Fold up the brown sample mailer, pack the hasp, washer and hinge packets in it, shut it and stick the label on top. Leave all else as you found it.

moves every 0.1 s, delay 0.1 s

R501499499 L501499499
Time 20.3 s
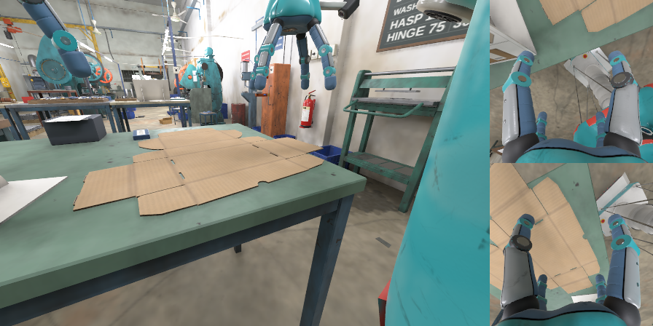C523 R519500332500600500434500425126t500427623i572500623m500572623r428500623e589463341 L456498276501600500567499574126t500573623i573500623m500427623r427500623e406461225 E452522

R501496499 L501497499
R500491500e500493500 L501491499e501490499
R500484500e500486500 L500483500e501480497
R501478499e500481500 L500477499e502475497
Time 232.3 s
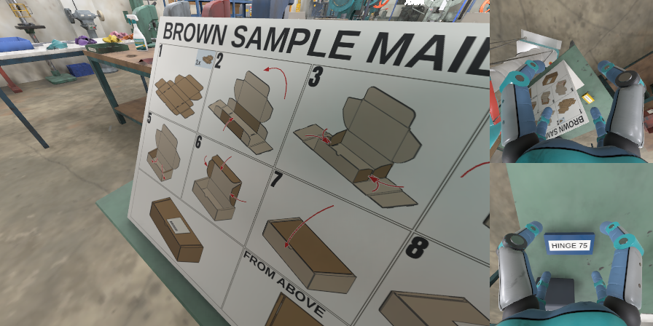C540 R681553286500600500402500478107t500439623i560500623m500560623r439500623e648465232 L442488298500600500413500550100t500557623i557500623m500443623r443500623e377453271 E500540

R497521506
R498518502
R499516500
R500513500
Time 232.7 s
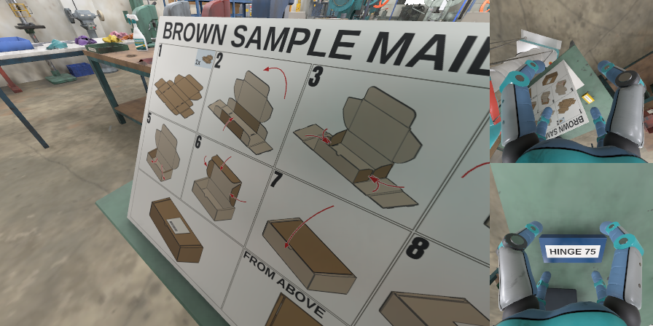C540 R680562287500600500403500477107t500439623i560500623m500560623r439500623e648471235 L442488298500600500413500550100t500557623i557500623m500443623r443500623e377453271 E500540

R500510499t500505500i496500500m500497500r504500500
Rt500506500m500496500r505500500
Ri496500500r505500500
Ri495500500m500496500r505500500
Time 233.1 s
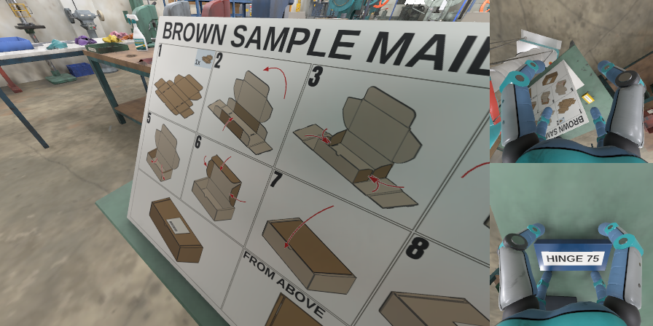C540 R680565287500600500403500477099t500444623i557500623m500557623r443500623e648473236 L442488298500600500413500550100t500557623i557500623m500443623r443500623e377453271 E500540

R500499500m500496500r505500500
Rt500501500i495500500m500496500r505500500
Rt500502500i495500500m500496500r505500500
Rt500503500i495500500m500496500r505500500
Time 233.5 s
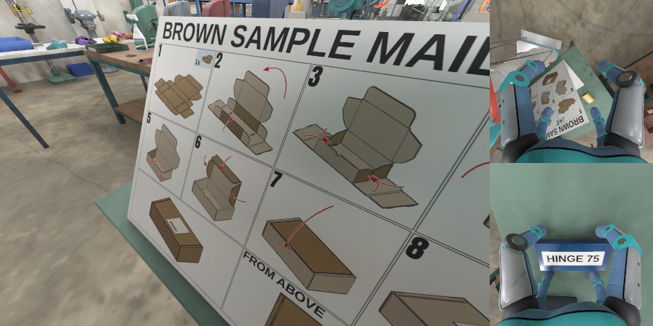C540 R680565287500600500403500477094t500446623i552500623m500553623r449500623e648473236 L442488298500600500413500550100t500557623i557500623m500443623r443500623e377453271 E500540

Rt500503500i495500500m500496500r505500500
Rt500504500i495500500m500495500r505500500
Ri495500500m500495500r505500500
Rt500504500i495500500m500495500r505500500
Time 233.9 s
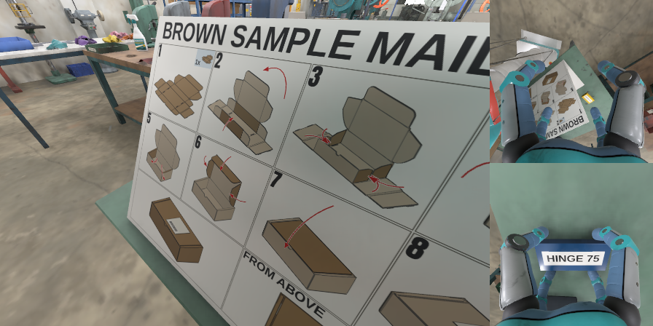C540 R680565287500600500403500477085t500450623i546500623m500548623r454500623e648473236 L442488298500600500413500550100t500557623i557500623m500443623r443500623e377453271 E500540

Rt500503500i495500500m500495500r505500500
Rt500503500i495500500m500495500r500500501
Rt500504500i495500500m500495500r499500500
Rt500505500i499500500m500500499
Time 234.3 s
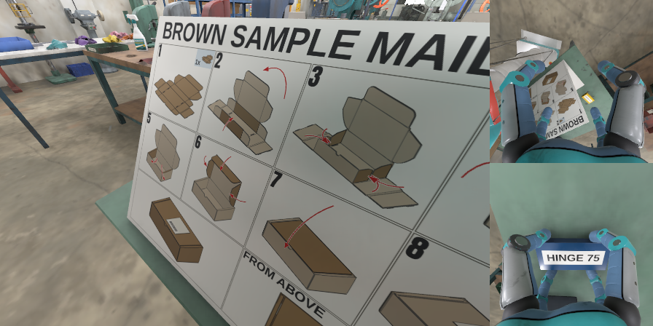C540 R680565287500600500403500477077t500454623i542500623m500544623r455500623e648473236 L442488298500600500413500550100t500557623i557500623m500443623r443500623e377453271 E500540

Rt500505500i501500500m500501500
Rt500505500i501500500
Rt500502500
Rt500505499i491500499m500490499r508500499
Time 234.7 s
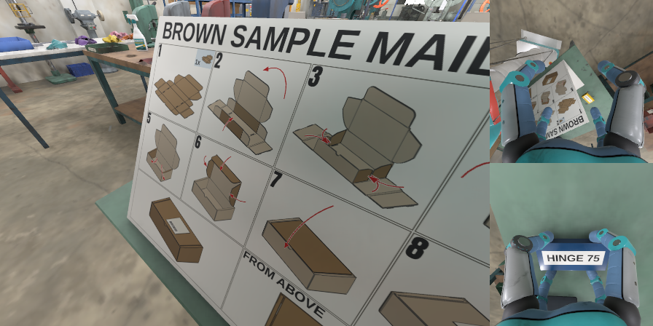C540 R680565287500600500403500477075t500458623i543500623m500546623r455500623e648473236 L442488298500600500413500550100t500557623i557500623m500443623r443500623e377453271 E500540

Rt500510498i483500497m500482497r517500498
Rt500514497i477500495m500476495r523500496
Rt500514497i479500495r521500496
R500496499i480500495
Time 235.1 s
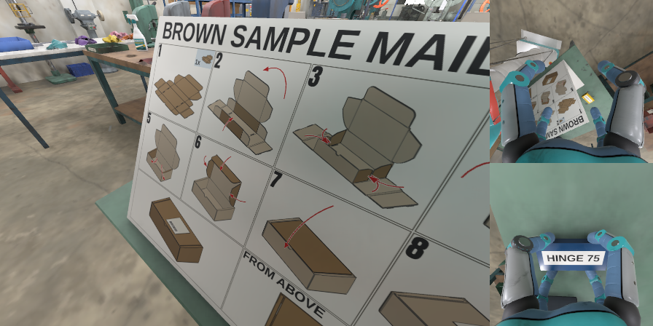C540 R680565287500600500403500477069t500460623i540500623m500542623r458500623e647473236 L442488298500600500413500550100t500557623i557500623m500443623r443500623e377453271 E500540

R500493499
R500488500
R500484500
R500478500
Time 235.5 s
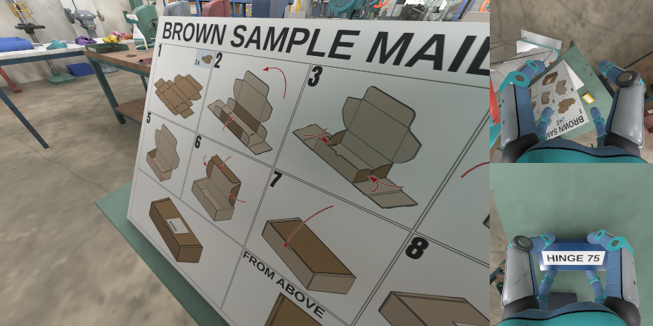C540 R680561287500600500403500477069t500460623i540500623m500542623r458500623e648470235 L442488298500600500413500550100t500557623i557500623m500443623r443500623e377453271 E500540

R500473500
R500465500
R499459500
R493448501
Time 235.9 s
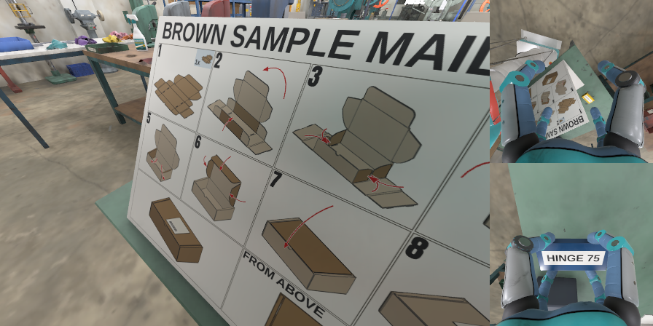C540 R680547288500600500403500477069t500460623i540500623m500542623r458500623e648462231 L442488298500600500413500550100t500557623i557500623m500443623r443500623e377453271 E500540

R485440502500499500500
R479438503
R475440503500498501500
R472445503500498501500
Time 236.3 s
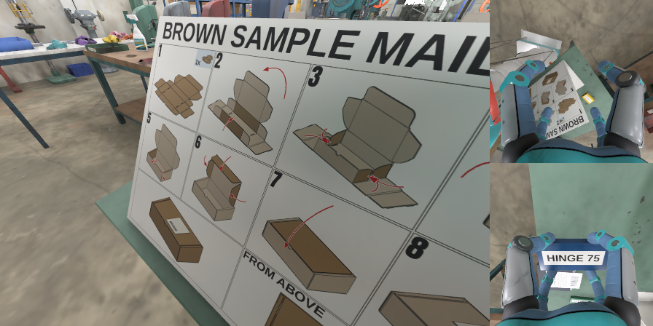C540 R671522289500600500403500475069t500460623i540500623m500542623r458500623e647450224 L442488298500600500413500550100t500557623i557500623m500443623r443500623e377453271 E500540

R471451504500498500500
R468459504500498500500
R465467504500498501500
R462474505500497501500
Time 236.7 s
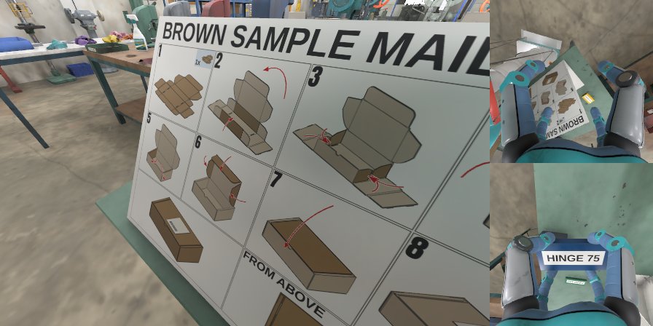C540 R658505290500600500404500472069t500460623i540500623m500542623r458500623e645445219 L442488298500600500413500550100t500557623i557500623m500443623r443500623e377453271 E500540

R460478505500497501500
R456481506500497501500
R452482506500496501500
R447483507500496500500
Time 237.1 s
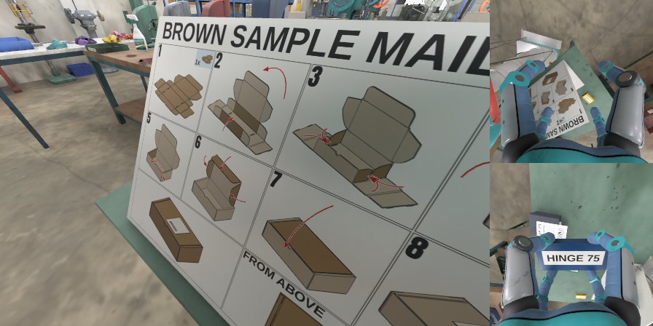C540 R639497292500600500406500467069t500460623i540500623m500542623r458500623e645445221 L442488298500600500413500550100t500557623i557500623m500443623r443500623e377453271 E500540

R444484507500496500500
R440485507500496501500
R437487508500496501500e498508533
R433488508500495501500
